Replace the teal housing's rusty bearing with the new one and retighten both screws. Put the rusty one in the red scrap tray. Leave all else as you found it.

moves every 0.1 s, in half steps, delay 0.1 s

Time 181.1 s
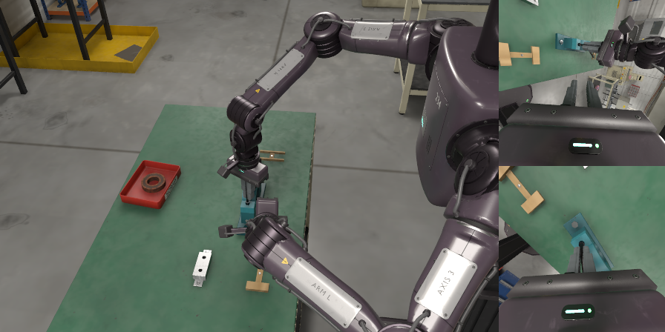C541 R487747496500600500429499571005e541641533 L499715449504558581506419558018e547676338

R506500495500610500500
R506500495500610500500
R503500494498610500500
R503500494498610500500
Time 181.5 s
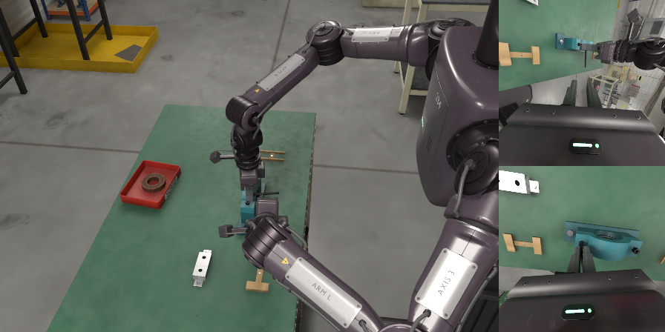C541 R487747495499600500507500600005e543648534 L499715449504558581506419558018e547676338

R502500496500610500500
R500500496500610500500
R500500496500610500500
R498500498498610500500e497512488
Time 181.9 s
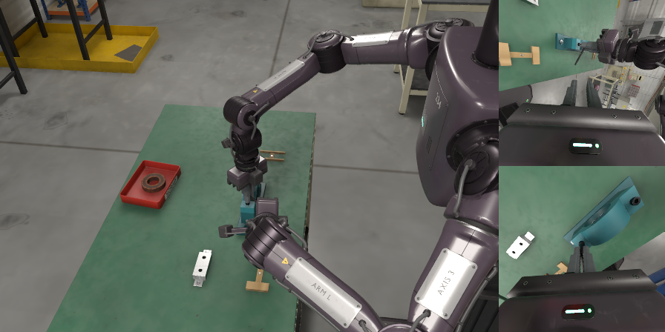C541 R486747494500600501579500561005e544653534 L499715449504558581506419558018e547676338

R498500498498610500500e493500489
R498500500500610500500
R498500500500610500500e495504488
R498500502500610500500e495498490
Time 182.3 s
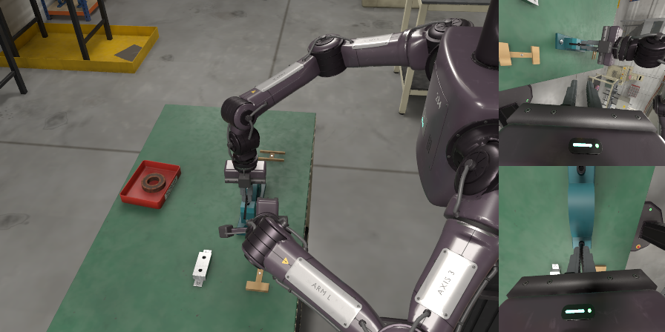C541 R485747494500600500598500481005e544656532 L499715449504558581506419558018e547677338

R498500504500610500500e495500490
R498500504498610500500e497504492
R501500506498610502500e495502494
R501500506500610502500e497502494
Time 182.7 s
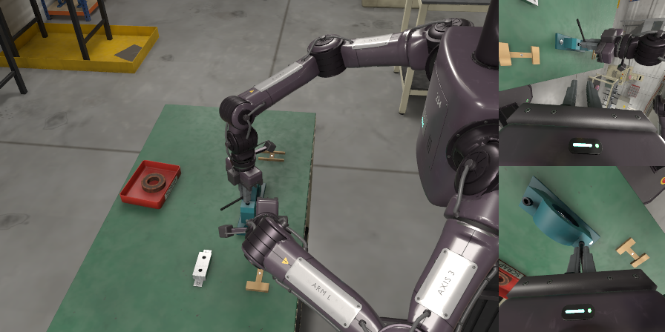C541 R484747494500600500550500413005e544656532 L499715449504558581506419558018e547676338

R503500506500610500500e497502494
R503500506498606500500
R505500506498582500500
R504498504500554500500
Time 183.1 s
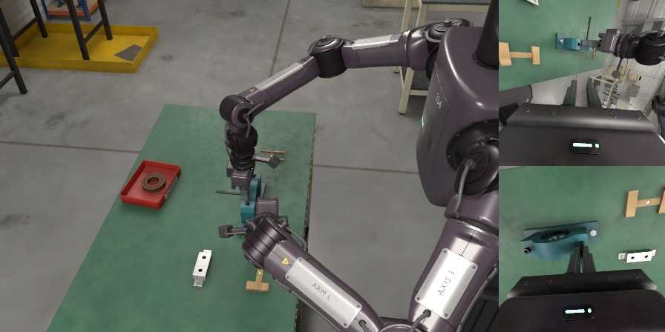C541 R484747496500600500472500404005e544656532 L499715449504558581506419558018e547677338

R504492502500528500500
R504486502
R504486500
R502492500500492500500e491484495
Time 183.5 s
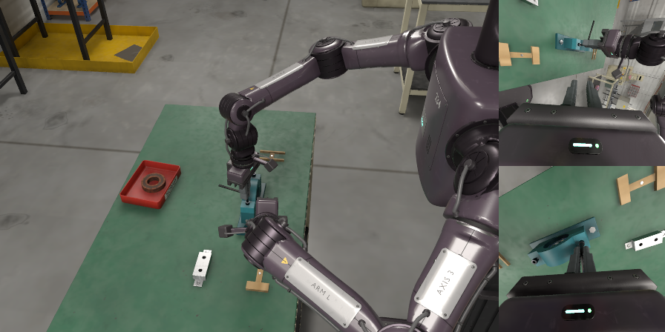C541 R484746496500600500455500411005e545658533 L499715449504558581506419558018e547676338

R502496498500450502500e486470495
R500496496500408502500
R502498496502390504500
R505498493502386504500e492474499
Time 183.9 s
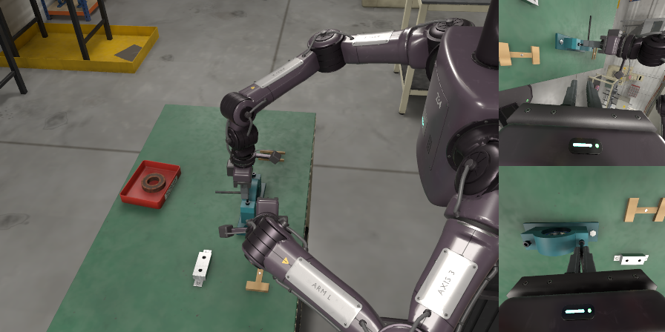C541 R484745495499600500501500400005e544653533 L499715449504558581506419558018e547676338

R506498495503386506500
R506498495505388508500
R508498495507388509500
R508498497507388509500
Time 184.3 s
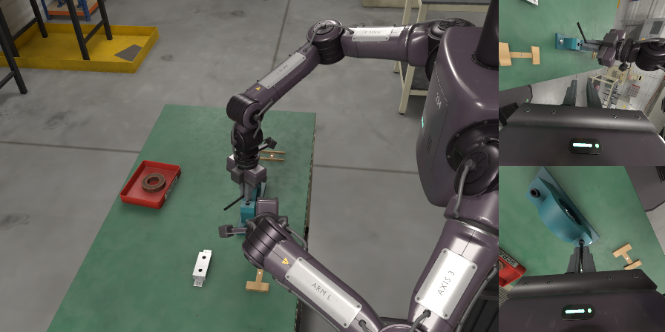C541 R485745494494600500578505437005e543647535 L499715449504558581506419558018e547677338

R508498499509386509500
R510500499511386511500
R510500501513388511500
R510500503515388511500e498470502
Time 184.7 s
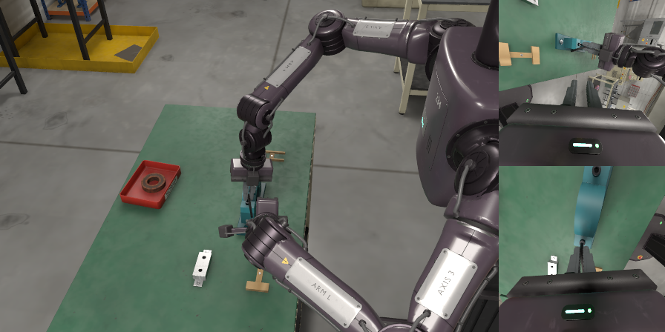C541 R486746494487599499597513520005e544642538 L499715449504558581506419558018e547677338

R509500505519388512500
R507500505519388512500
R507500505521390510500e503482506
R505498506523390512500e503488508
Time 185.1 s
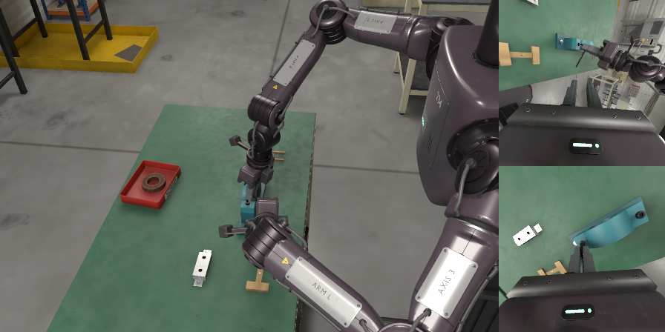C541 R487746494479598498546512588005e545636540 L499715449504558581506419558018e547676338

R505498508527390512500e505496508 Le495504507
R503498508529390509500e502494504
R501500506529390509500e505506508 Le496498504
R498498504531390507500e505506506
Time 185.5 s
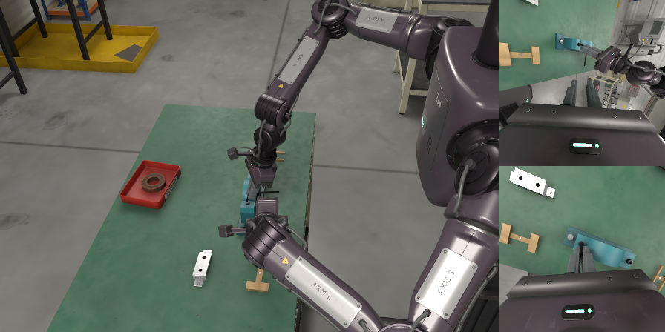C541 R488746496473596498463492593005e546633541 L499715449504558581506419558018e547677338

R498498504533390505500e498502500
R496496502533392505500e498500498
R496498502533392505500e500506502
R498498502530398503500e500508502
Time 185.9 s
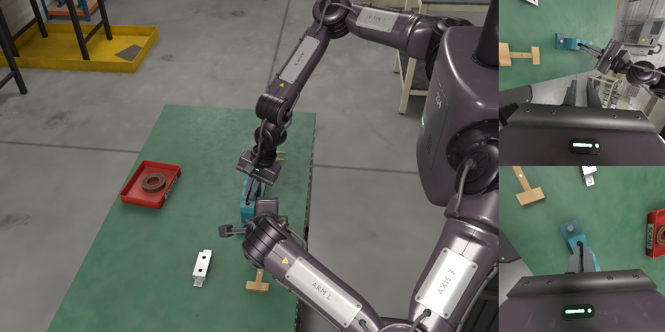C541 R487746497470596498409473531005e547633543 L499715449504558581506419558018e547676338

R500498502520438502500
R502500500506480501500
R502502500
R504504502
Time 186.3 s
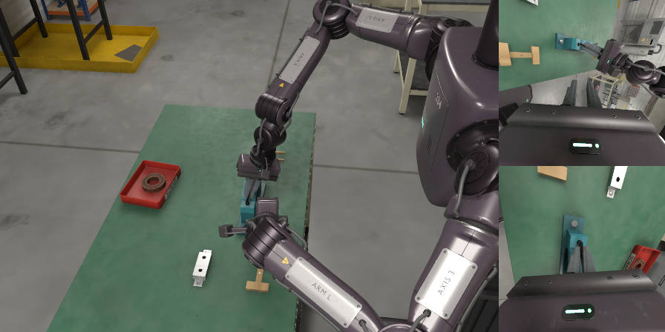C541 R486746497470595497405470491005e548634543 L499715449504558581506419558018e547677338

R506504501
R508504501
R510504501
R510506501502500496500
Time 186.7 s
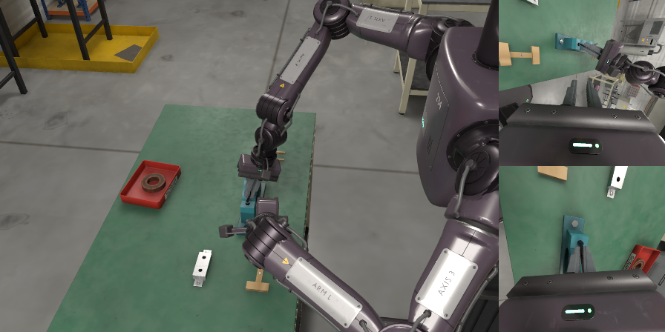C541 R487746497470595497405470491005e548634543 L499715449504558581506419558018e547677338

R506504501502498482500
R502504502503498466500
R500506500505500461500
R500506500505502465500
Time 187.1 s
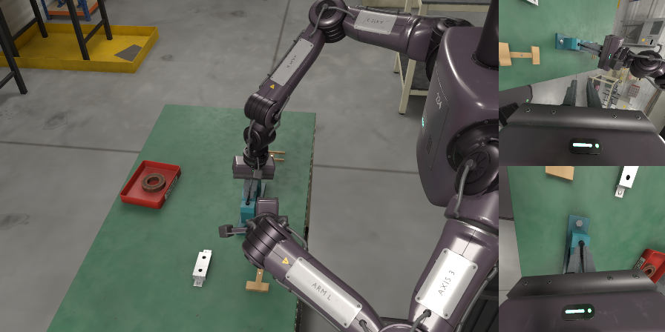C541 R486747497486599498401486490005e544634539 L499715449504558581506419558018e547677338

R500504500504502478500
hold
hold
R504502502
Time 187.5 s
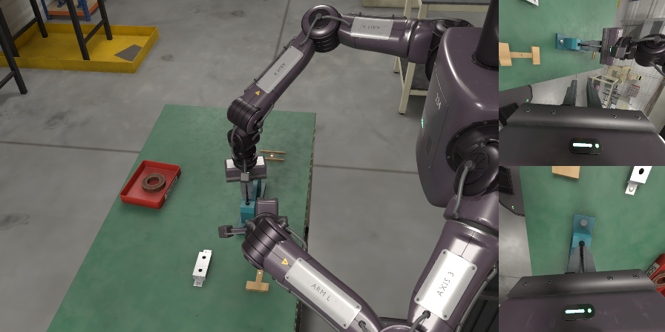C541 R485747497500600501400500491005e539635529 L499715449504558581506418558018e547677338

hold
hold
R506502501500546500500
R508502499500594500500
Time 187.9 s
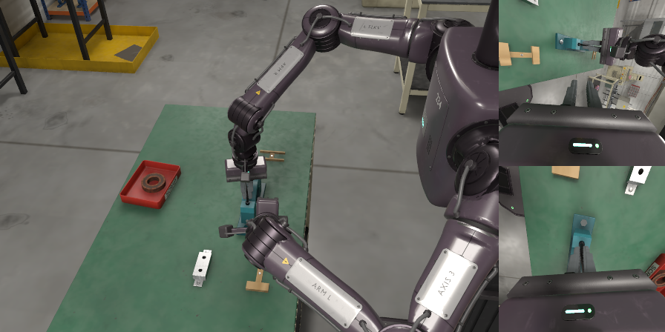C541 R485747497499600501400499496005e539636529 L499715449504558581506419558018e547677338

R510502499498610500500
R510502497498610500500
R508502497498612500500
R508502495500612500500
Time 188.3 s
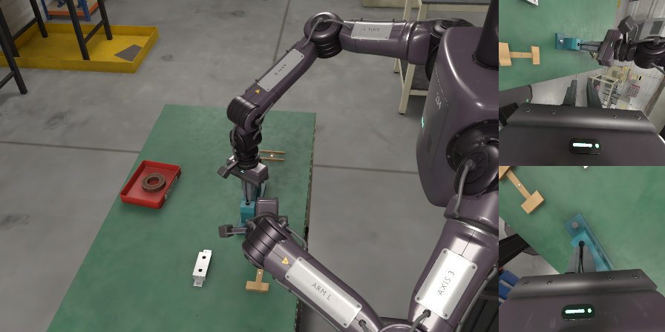C541 R487747496500600500429500570005e541641532 L499715449504558581506419558018e547677338

R508502495500612500500
R506502495498610500500
R503502494498610500500
R503502494500612500500
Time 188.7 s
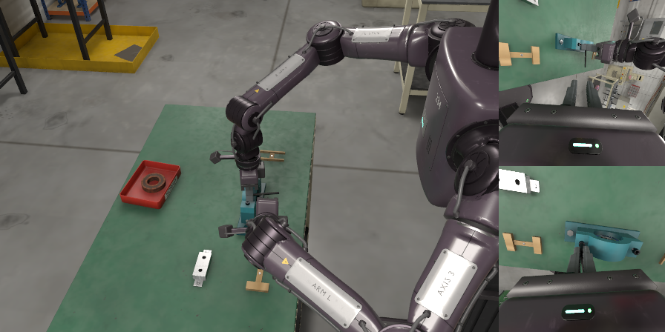C541 R487747495499600500506500600005e543648534 L499715449504558581506419558018e547677338

R501502494500612500500
R502502496498612500500
R500502496498612500500e501520490
R500502498498612500500
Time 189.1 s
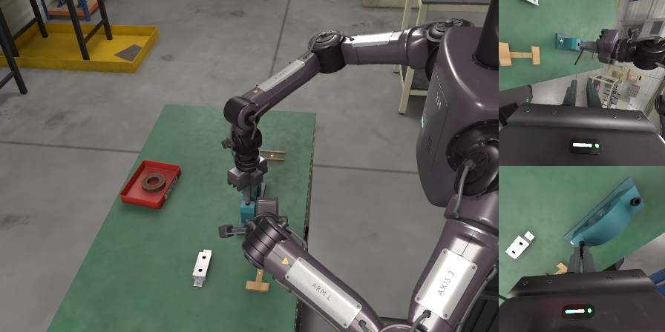C541 R486747494499600500579501561005e544654534 L499715449504558581506419558018e547677338

R498502498500610500500e495508486
R498502500500610500500
R498502500498612500500e493500489
R498502502498612500500
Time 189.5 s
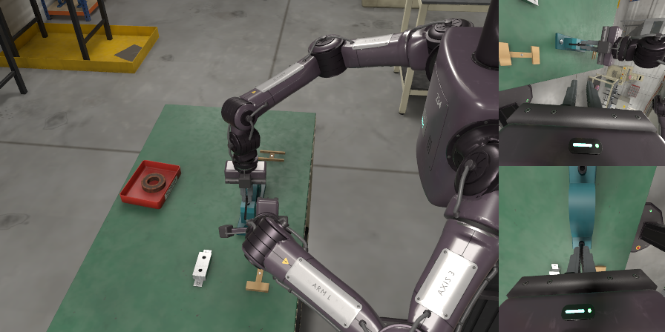C541 R485747494499600501598501482005e544656532 L499715449504558581506419558018e547677338

R498502504498610500500e495498492
R500502504498610500500
R501502506500612500500e497504492
R501502506500612500500
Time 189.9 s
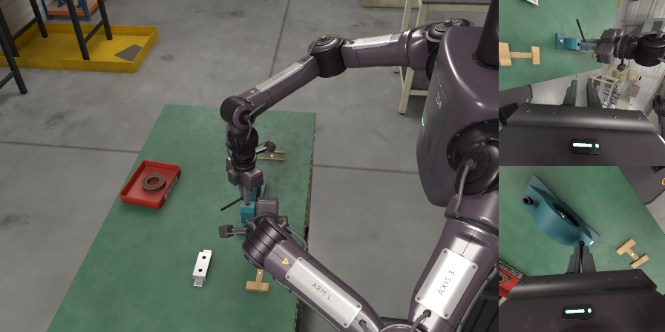C541 R484747494499600500551501414005e544656532 L499715449504558581506419558018e547677338

R503502506498610500500e497502494
R505500506498606500500
R505500506500584500500
R504498504500556500500
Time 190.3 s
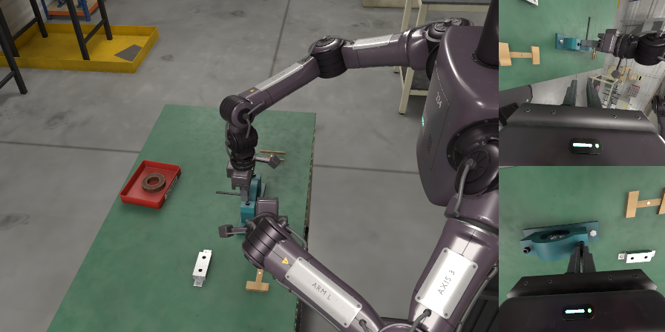C541 R484747496499600500473500404005e545657532 L499715449504558581506419558018e547676338

R504492502500528500500
R504486502
R504488500
R504492500500492500500e492484497
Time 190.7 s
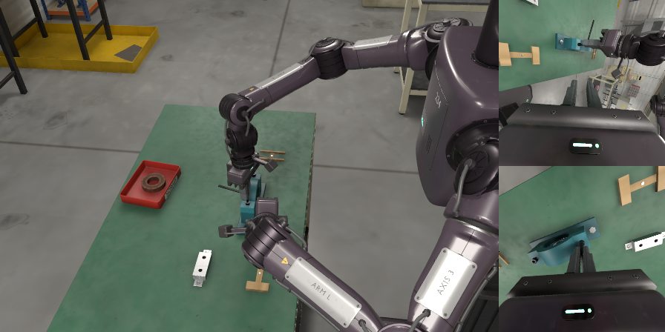C541 R484746496500600501456500410005e545658532 L499715449504558581506419558018e547676338

R502496498500452502500e486468497
R500498496500408502500
R502498496500390502500
R503498494502388504500
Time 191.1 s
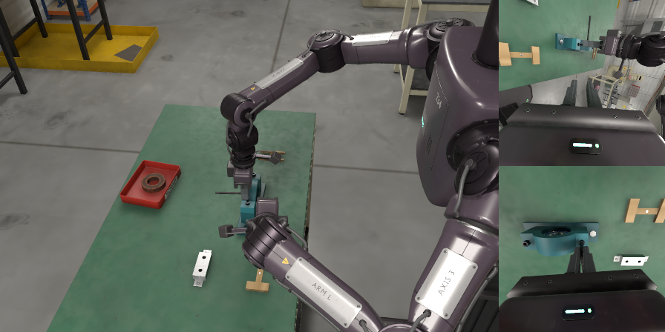C541 R484746495499600500503500400005e544653533 L499715449504558581506419558018e547677338

R506496495503388506500e496474504
R508498495505386508500
R508498495505386510500
R510498497507388509500
